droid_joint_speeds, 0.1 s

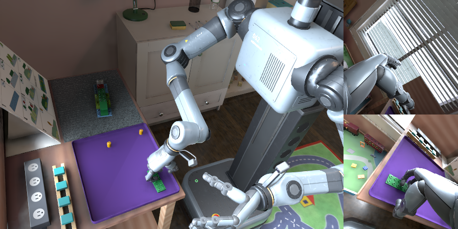R joints 52 21 -82 95 31 -84 94, 475 70 17, -25 -3 -97, 96 -11 -25, 24, tips 17 18 107, 26 74 109, 6 44 75, -13 40 67. L joints -31 32 1 130 -25 -11 150, 498 320 296, 78 -62 3, -62 -78 8, 96, tips 17 13 122, 29 -106 123, 6 -107 125, -18 -107 121. Torso joints 647. Base. Camera 732 543 849, -34 -63 -70, -92 38 10

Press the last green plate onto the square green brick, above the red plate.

[0.02, 0.05, 0.06, -0.08, 0.04, 0.08, -0.12, 0.73, 0.000, 0.000, 0.000, 0.000, 0.000, 0.000, 0.000, 0.000, 0.000, 0.000, 0.000, 0.000, 0.00, 0.00, 0.00, 0.00, 0.00, 0.00, 0.00, 0.00, 0.000, 0.000, 0.000, 0.000, 0.000, 0.000, 0.000, 0.000, 0.000, 0.000, 0.000, 0.000, 0.000, 0.000, 0.000, 0.00]
